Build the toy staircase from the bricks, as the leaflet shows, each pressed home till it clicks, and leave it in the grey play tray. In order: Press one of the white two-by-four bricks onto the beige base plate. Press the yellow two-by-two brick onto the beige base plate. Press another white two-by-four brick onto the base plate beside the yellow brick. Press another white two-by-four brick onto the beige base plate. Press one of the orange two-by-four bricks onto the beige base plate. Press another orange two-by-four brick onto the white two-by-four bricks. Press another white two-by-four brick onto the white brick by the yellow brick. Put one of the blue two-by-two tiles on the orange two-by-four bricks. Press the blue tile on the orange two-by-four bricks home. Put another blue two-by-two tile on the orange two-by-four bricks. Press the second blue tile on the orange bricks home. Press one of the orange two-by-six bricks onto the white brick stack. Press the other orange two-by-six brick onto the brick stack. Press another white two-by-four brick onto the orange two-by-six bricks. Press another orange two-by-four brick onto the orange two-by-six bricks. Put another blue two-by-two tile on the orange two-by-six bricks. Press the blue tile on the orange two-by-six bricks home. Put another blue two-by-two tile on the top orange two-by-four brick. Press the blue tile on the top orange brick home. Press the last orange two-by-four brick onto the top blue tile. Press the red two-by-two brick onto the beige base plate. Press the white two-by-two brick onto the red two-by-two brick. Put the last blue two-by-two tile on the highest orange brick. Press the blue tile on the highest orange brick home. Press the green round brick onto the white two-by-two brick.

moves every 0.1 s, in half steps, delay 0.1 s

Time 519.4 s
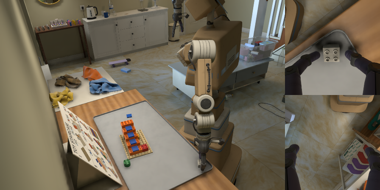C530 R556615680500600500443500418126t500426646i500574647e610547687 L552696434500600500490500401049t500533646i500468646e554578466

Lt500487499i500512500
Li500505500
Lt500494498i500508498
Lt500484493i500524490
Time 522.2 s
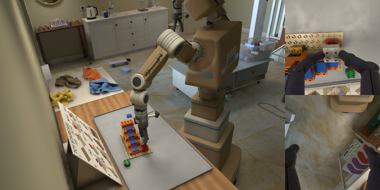C530 R556615680500600500443500418126t500426646i500574647e611547687 L487682462500600500532500405025t500519645i500478646e524570476

L502512500504500502500
L504520500
L504522502
L502516502
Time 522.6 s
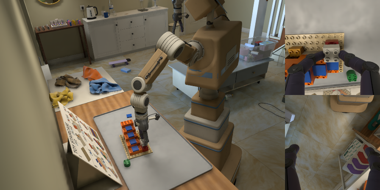C530 R556615680500600500443500418126t500426646i500574647e611547687 L487686462499600502532502405025t500519645i500478646e524572475

L502508500
L502502500
hold
hold
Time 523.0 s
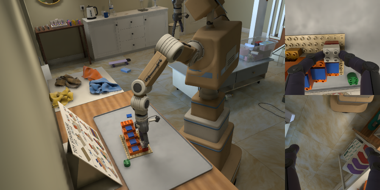C530 R556615680500600500443500418126t500426646i500574647e611547687 L487688463499600502532502405025t500519645i500478646e523574474

L502498500
L502500500
L502500502
L502502502
L504506500
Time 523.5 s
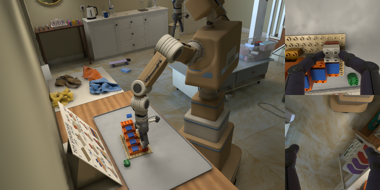C530 R556615680500600500443500418126t500426646i500574647e611547687 L487689463499600502532502405025t500519645i500478646e523575474

L504512500
L502516500
L502518500
hold
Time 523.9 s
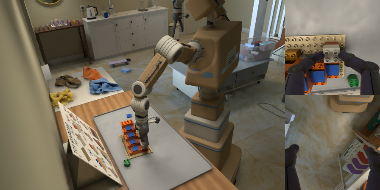C530 R556615681500600500443500418126t500426646i500574647e611547687 L487690462499600502532502405024t500519645i500478646e522576474

hold
L502506502
L502500502
L502500500
